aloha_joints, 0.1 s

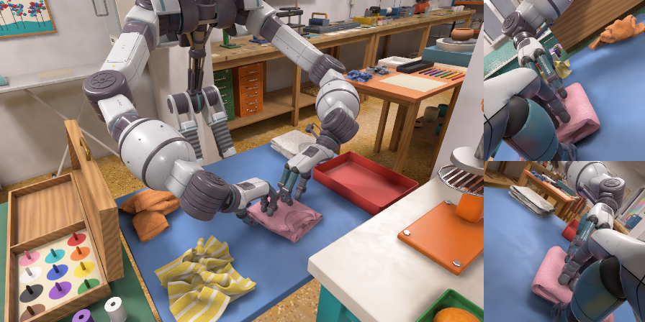R joints 87 40 -76 53 132 -78 -98, 790 -254 32, -5 30 -95, -13 95 30, 31, tips 21 33 153, 30 84 155, 6 84 155. L joints 79 21 -69 72 100 -47 -54, 779 -121 29, 3 -29 -96, -13 95 -29, 35, tips 21 -30 154, 30 -86 155, 6 -86 155. Torso joints 484. Base. Camera 1302 -621 585, -73 46 -51, 55 83 -5
[1.385, 0.366, -1.211, 1.253, 1.743, -0.822, -0.939, 0.30, 0.021, -0.030, 0.154, 0.030, -0.086, 0.155, 0.006, -0.086, 0.155, 1.512, 0.690, -1.334, 0.932, 2.304, -1.353, -1.717, 0.26, 0.021, 0.033, 0.153, 0.030, 0.084, 0.155, 0.006, 0.084, 0.155, 0.484, 0.000, 0.000, 0.000]

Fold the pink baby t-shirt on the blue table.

[1.382, 0.360, -1.209, 1.241, 1.744, -0.823, -0.948, 0.30, 0.021, -0.030, 0.154, 0.030, -0.086, 0.155, 0.006, -0.086, 0.154, 1.508, 0.684, -1.332, 0.923, 2.303, -1.353, -1.722, 0.26, 0.021, 0.033, 0.153, 0.030, 0.083, 0.154, 0.006, 0.083, 0.154, 0.484, 0.000, 0.000, 0.000]
